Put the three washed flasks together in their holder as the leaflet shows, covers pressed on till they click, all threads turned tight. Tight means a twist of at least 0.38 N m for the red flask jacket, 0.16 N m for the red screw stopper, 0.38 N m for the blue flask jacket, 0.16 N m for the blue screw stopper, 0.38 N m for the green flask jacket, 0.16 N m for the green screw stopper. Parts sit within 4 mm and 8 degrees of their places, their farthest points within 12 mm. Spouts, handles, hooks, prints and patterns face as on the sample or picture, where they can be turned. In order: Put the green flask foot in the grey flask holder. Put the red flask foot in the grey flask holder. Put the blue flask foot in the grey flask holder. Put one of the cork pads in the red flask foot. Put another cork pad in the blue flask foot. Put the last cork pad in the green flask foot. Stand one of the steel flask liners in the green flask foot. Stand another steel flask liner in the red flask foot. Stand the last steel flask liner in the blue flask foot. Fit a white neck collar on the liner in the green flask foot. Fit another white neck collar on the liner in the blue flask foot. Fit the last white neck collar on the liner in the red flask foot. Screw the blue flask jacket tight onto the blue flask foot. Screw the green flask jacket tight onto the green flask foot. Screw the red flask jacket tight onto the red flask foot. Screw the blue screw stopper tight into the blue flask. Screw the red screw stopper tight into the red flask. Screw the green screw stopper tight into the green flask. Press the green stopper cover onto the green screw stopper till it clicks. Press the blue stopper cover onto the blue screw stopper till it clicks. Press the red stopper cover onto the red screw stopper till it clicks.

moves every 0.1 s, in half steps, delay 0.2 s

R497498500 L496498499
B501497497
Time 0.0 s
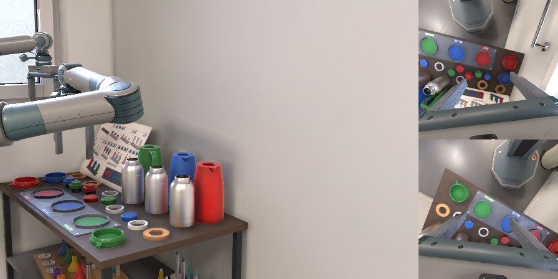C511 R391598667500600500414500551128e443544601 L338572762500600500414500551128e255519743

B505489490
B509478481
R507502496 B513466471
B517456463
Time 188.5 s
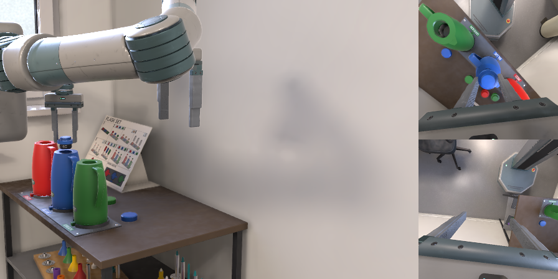C511 R484550555500600500442500582128e481506473 L372596710500600500400500495056e293514738

L498518499
L498516499
L498512499
L498506499
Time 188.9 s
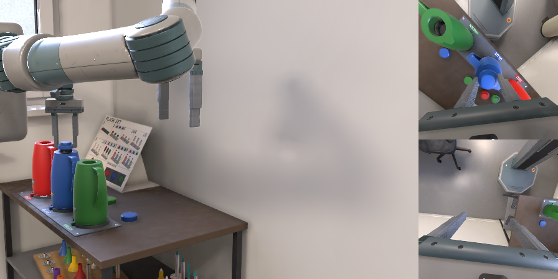C511 R484550555500600500442500582128e481506473 L372600710500600500400500495056e294515738

hold
hold
L499502497502544501500e510494502
L499502497502588501500
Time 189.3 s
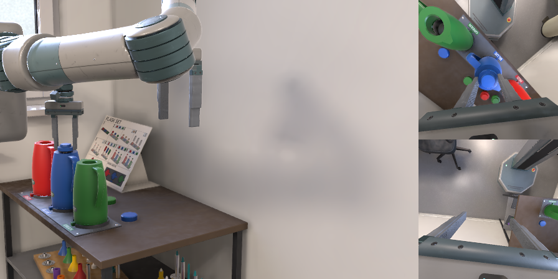C511 R484550555500600500442500582128e481506473 L372602710500600499400500495056e294515738

L499502497500622500500
L498502499500630500500
L498502499500634500500e506496500
L499502497500634500500
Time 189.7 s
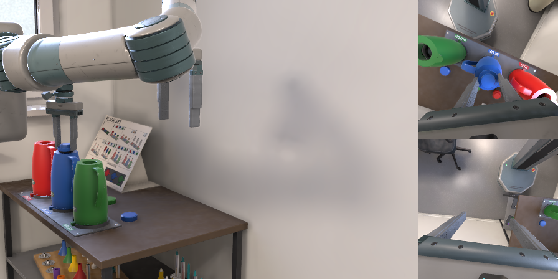C511 R484551555500600500442500582128e481506473 L372602710500600500415500553056e294515738

L499502497500634500500
L499502497500634500500e504496501
L499502497501634498500
L499502497500634500500
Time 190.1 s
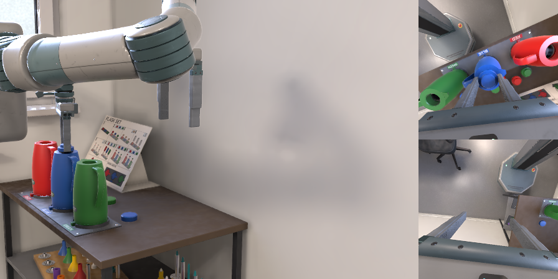C511 R484550555500600500442500582128e481506473 L372602710500600500479500598056e294514738

L499502497500632500500e501494503
L498502499500632500500
L498502499500634500500
L499502497500634500500
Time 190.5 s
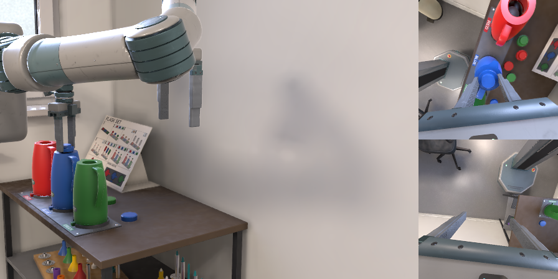C511 R484550555500600500442500582128e481505473 L372602710500600500555500583056e295514738

L499502497500634500500e504494501
L498502499498632499500
L498502499498632499500
L499502497500632500500
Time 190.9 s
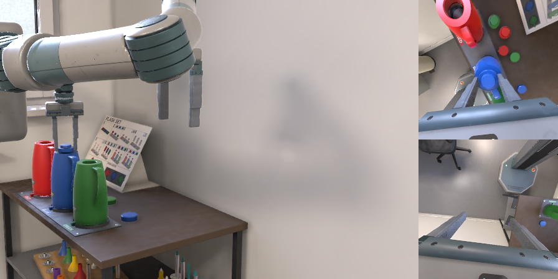C511 R484550555500600500442500582128e481506473 L372602710500600500598500518056e295513738

L499502497500634500500e506492502
L499502497500634500500
L498502499500632500500
L499502497500632500500
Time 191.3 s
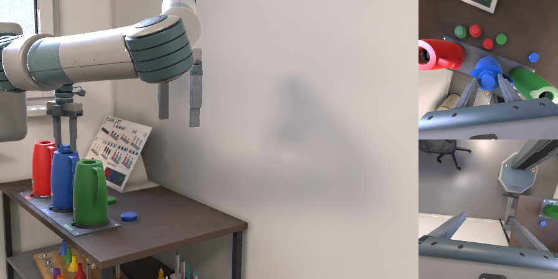C511 R484550555500600500442500582128e481505473 L372602710500600500582500442056e295512738

L499502497500632500500
L499502497500626500500e508496501
L499502497500590500500
hold
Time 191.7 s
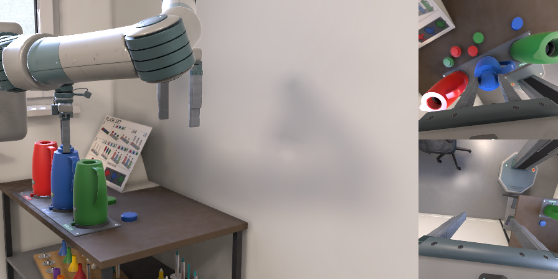C511 R484550555500600500442500582128e481505473 L372603710500600500517500401056e295512738

hold
hold
hold
L499502497500500500517
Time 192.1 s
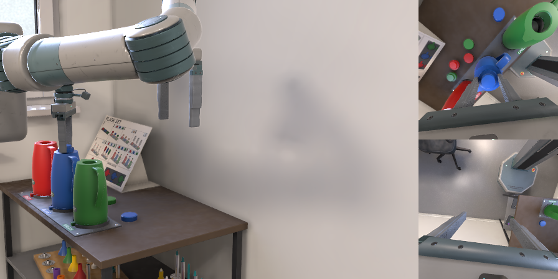C511 R484550555500600500442500582128e481506473 L372603710500600500497500400056e295512738

hold
hold
hold
L498498499500498500500
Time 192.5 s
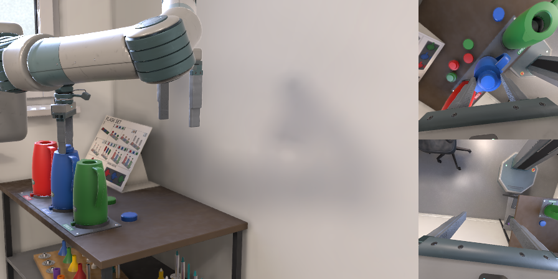C511 R484550555500600500442500582128e481506473 L372603710500600500496500400073e296512738

L498496499500488500500
L498494499500474500500
L498496499500450500500
L498498499500426500500
L498498499500400500500
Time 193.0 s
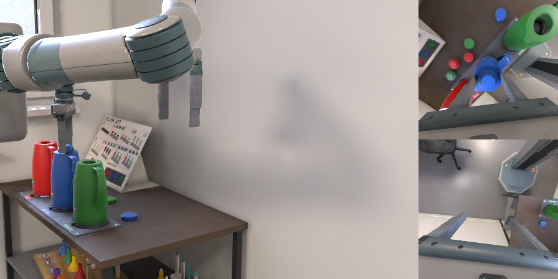C511 R484550555500600500442500582128e481506473 L372603710500600500506500400073e295512738

L498498499500384500500e502498501
L498498499500374500500
L498498499501372498500
L499498497500372500500
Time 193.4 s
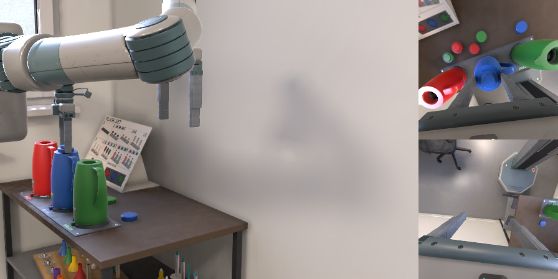C511 R484550555500600500442500582128e481506473 L372603710500600500561500421073e295512738

L499500497500372500500e502502501
L499500497500370500500
L500498500502378501500
L498498499500414500500
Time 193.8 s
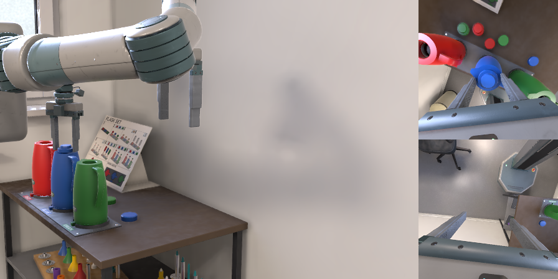C511 R484550555500600500442500582128e481506473 L372603710500600500599500487073e295513738

L498498499500456500500
hold
hold
hold
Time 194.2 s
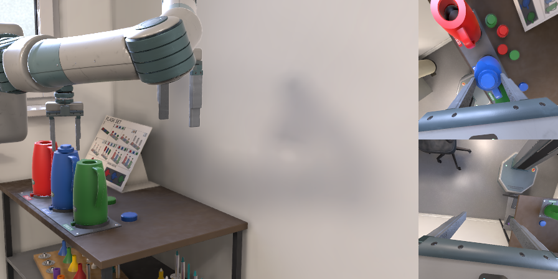C511 R484550555500600500442500582128e481506473 L372603710500600500594500534073e294514738

L498498499500500500460
L498498499500500500460
L498498499500500500460
L498498499500500500490
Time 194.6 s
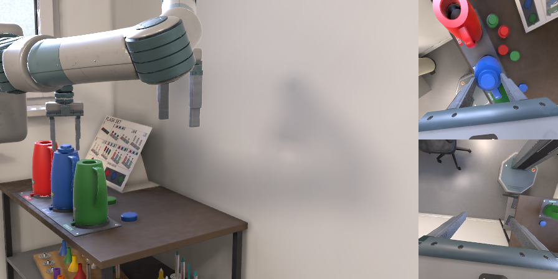C511 R484550555500600500442500582128e481506473 L372603710500600500594500534057e294514738

L498498499500506500490
L498500499500536500490
L498500499500570500500e506490502
L498500499500594500500
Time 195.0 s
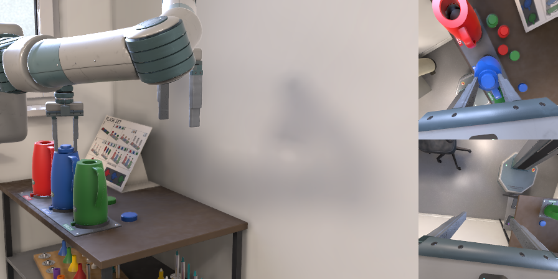C511 R484550555500600500442500582128e481506473 L372603710500600500596500529056e294514738

L498502499500602500500
L498502499500602500500
L498502499501604498500
L498502499500604500500
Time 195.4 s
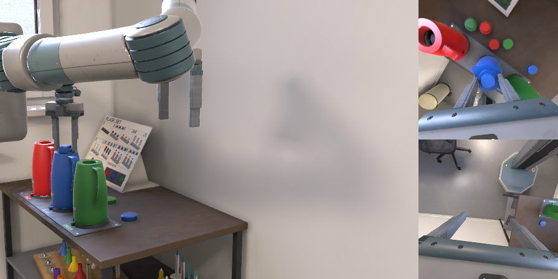C511 R484550555500600500442500582128e481506473 L372603710500600500596500471056e295513738

L500502500500604500500e506496502
L500502500500600500500
L501504498501594498500
L499504497501580498500
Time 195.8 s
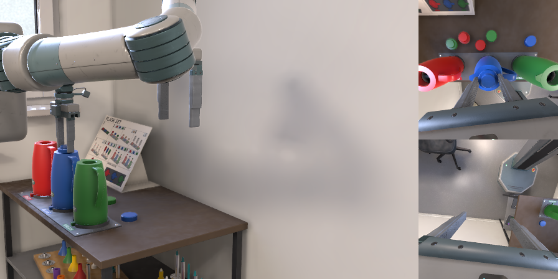C511 R484551555500600500442500582128e481506473 L372603710500600500561500421056e295512738

L499504497500564500500
L499504497500542500500
L499502497
hold
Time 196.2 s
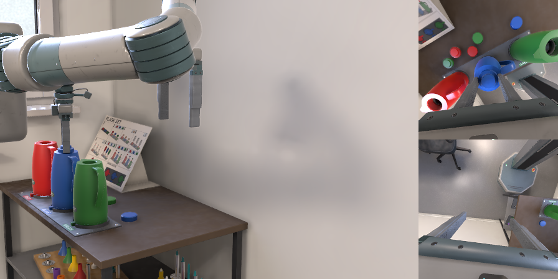C511 R484550555500600500442500582128e481506473 L372603710500600500528500404057e295513738

hold
hold
L499502497500504500517
hold
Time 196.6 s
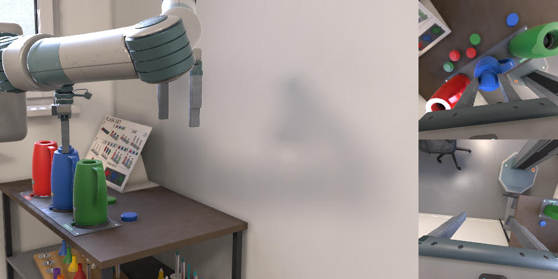C511 R484550555500600500442500582128e481506473 L372603710500600500524500403056e295513738

hold
hold
L496490499
L498474499e494484500
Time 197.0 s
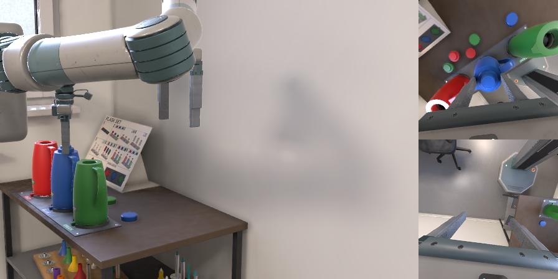C511 R484550555500600500442500582128e481506473 L372604710500600500522500403073e296513738

L501450504500494500500
L503430514500480500500
L507436539500462500500
L514462571500442500500
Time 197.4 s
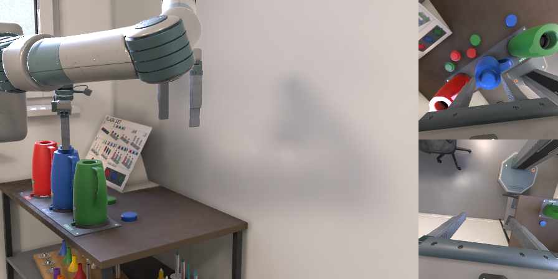C511 R484550555500600500442500582128e481506473 L372597711500600500526500403073e294510738

L518500596500424500500
L520530608500412500500
L520550608500406500500e525506507
L522562604503402499500e533504510
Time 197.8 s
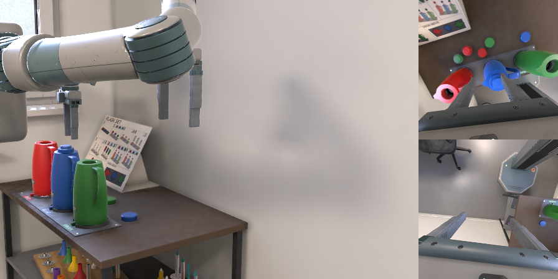C511 R484550555500600500442500582128e481506473 L375594726500600499563500422073e293510737

L520570597503400499500
L518578590503398499500
L517586583503398499500
L516596574502400501500
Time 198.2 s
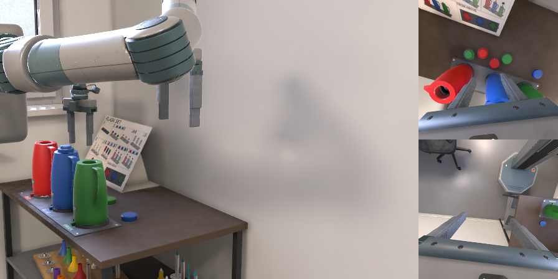C511 R484550555500600500442500582128e481506473 L379606743500600499596500471073e298512739

L512604562502402501500e557528514
L510612548502406501500e558532511
L507612532503414499500e554534509
L504606518503428499500
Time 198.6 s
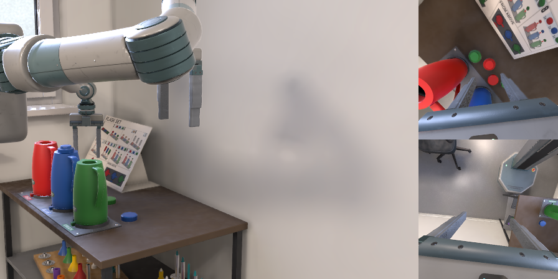C511 R484550555500600500442500582128e481506473 L382623755500600499595501531073e308516741

L501588509503444499500
L499566502503460499500
L498544499503476499500
L499522497502488501500
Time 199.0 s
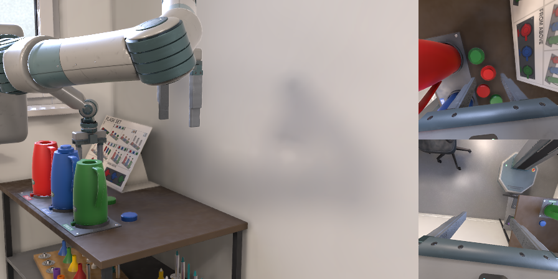C511 R484550555500600500442500582128e481506473 L382640758500600499577500564073e315523742

hold
hold
L498498499
hold
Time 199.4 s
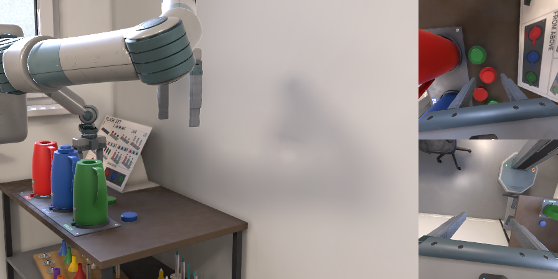C511 R484550555500600500442500582128e481506473 L382643758500600500573500568073e316524742

L498504499
L499514497
L499530497
L499542497
L498546499
L498538499
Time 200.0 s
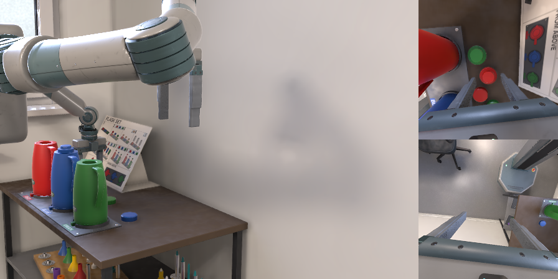C511 R484550555500600500442500582128e481506473 L382647758499600500574500568073e318527742

L498524499501500498500
hold
L499502497
hold
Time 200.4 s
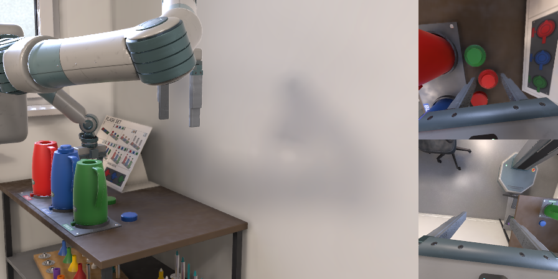C511 R484550555500600500442500582128e481506473 L382653758500600500574500568073e320529742

hold
L500498500500500500460
L498498499500500500460
L498498499500500500460
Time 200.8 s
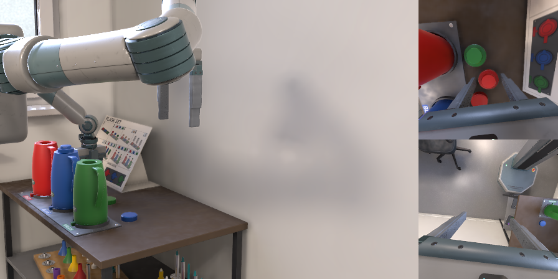C511 R484550555500600500442500582128e481506473 L382653758500600500574500568071e320530742

L498498499500500500490
L499496497500500500490
L499482497500498500490
L501462498500494500500e484492498
L500434500500480500500e467480498
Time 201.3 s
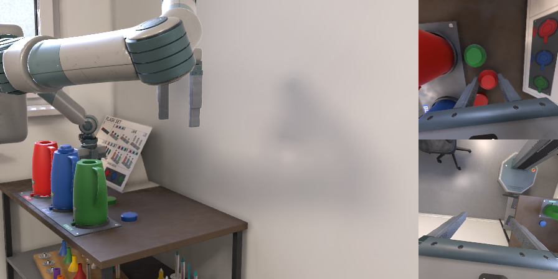C511 R484550555500600500442500582128e481506473 L382653757500600500573500568056e319529742

L498412499500464500500e460468498
L498392499500446500500
L498378499500434500500
L496374499500424500500
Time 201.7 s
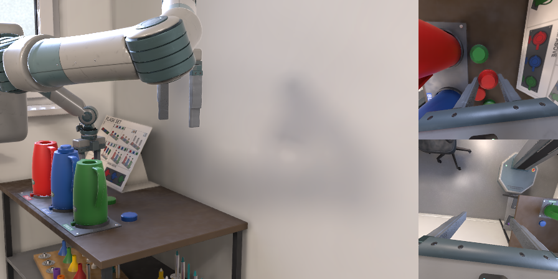C511 R484550555500600500442500582128e481506473 L382639758500600500560499580056e313524742

L492374497499420502500
Re503502503 L482374496497414501500e454460492
L469378493498412499500e445464486
L449386488498410499500e432470482
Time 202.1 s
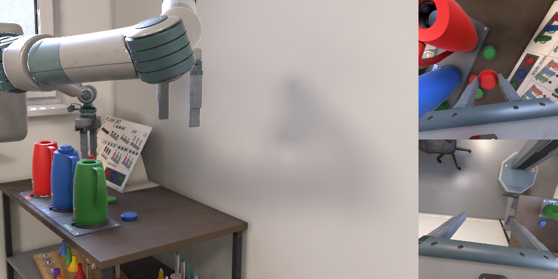C511 R484550555500600500442500582128e481506473 L381617758500600501516499599056e304517741

L431398485500410500500
L411414480499410502500
L398430477499412502500
L387448478497416501500
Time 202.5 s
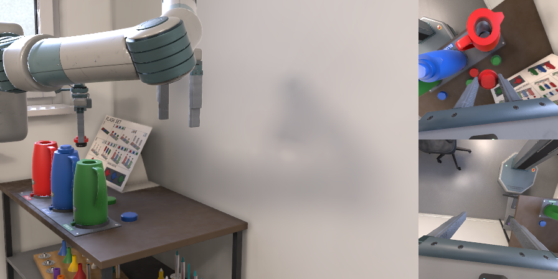C511 R484550555500600500442500582128e481506473 L371599755501600501462500593056e289514736

L383462476497422501500
L389478478497432501500
L401492479499444502500
L427508484499458502500
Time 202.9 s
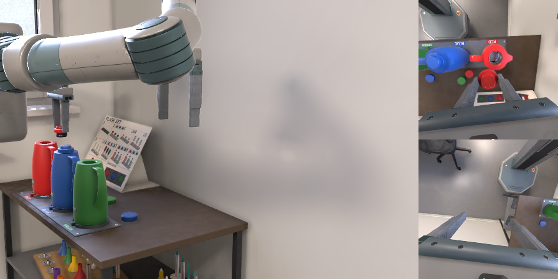C511 R484550555500600500442500582128e481506473 L351591752501600500424500565056e270518727

L453518489500470500500
L476518496
L491510497
hold
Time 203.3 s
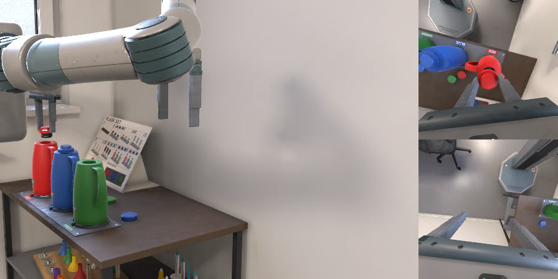C511 R484550555500600500442500582128e481506474 L341594750500600500412500547056e261520721

hold
hold
L499508497
L499520497
L499526497
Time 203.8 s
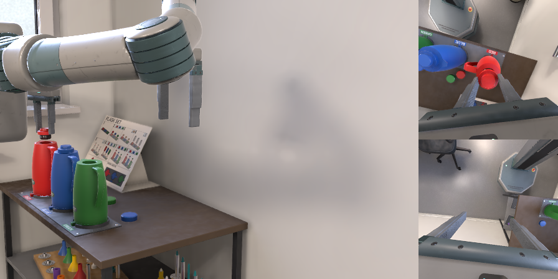C511 R484550555500600500442500582128e481506474 L341594750500600500412500547056e261520721

L498526499502498501500
L498522499
L499518497
L499514497
